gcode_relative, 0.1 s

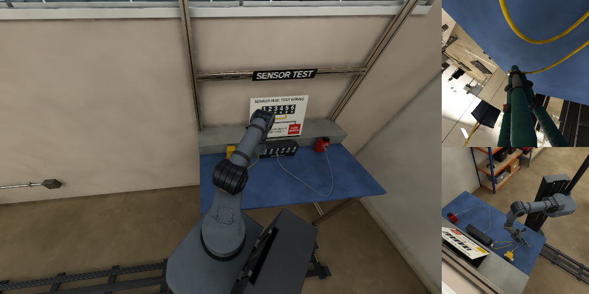R 297 -317 57, 42 55 -72, -40 -60 -69, 10. Base. Camera -10 106 892, 42 -54 -73, -79 -61 0

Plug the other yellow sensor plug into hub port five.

G91 G1 X-15.6 Y-16.7 Z8.1 A-0.7 B-0.4 C-5.0 S0.0
